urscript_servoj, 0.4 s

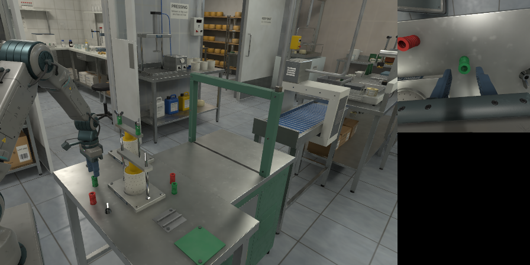R joints -46 39 2 104 -2 36 41, 401 376 72, 0 0 -100, -16 99 0, 43. Torso joints 534. Base. Camera 196 -613 663, 55 73 -40, 81 -59 4
servoj([-0.8098, 0.6859, 0.0319, 1.8217, -0.0383, 0.6355, 0.7082])
rq_move(156)
set_torso([0.534])
set_base([0.000, 0.000, 0.0000])

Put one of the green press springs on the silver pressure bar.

servoj([-0.8136, 0.7490, 0.0292, 1.8210, -0.0409, 0.5728, 0.7103])
set_base([0.000, 0.000, -0.0003])
